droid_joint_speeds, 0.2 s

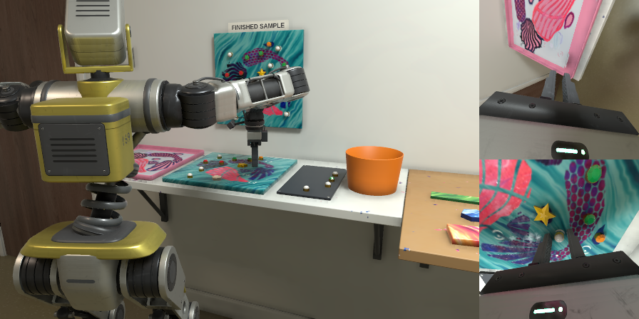R joints 101 52 -117 83 -81 72 -62, 498 -331 28, 1 0 -100, 100 1 1, 31. L joints 116 80 -116 126 -104 56 -59, 444 282 131, 54 -20 -82, -77 28 -57, 14. Torso joints 339. Base. Camera -869 -394 416, 96 8 -27, 8 -100 -2

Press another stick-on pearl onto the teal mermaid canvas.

[0.18, 0.06, 0.06, 0.08, 0.04, 0.21, 0.02, 0.72, 0.00, 0.02, 0.00, 0.01, 0.00, 0.00, -0.01, 0.87, 0.001, 0.000, 0.000, 0.00]
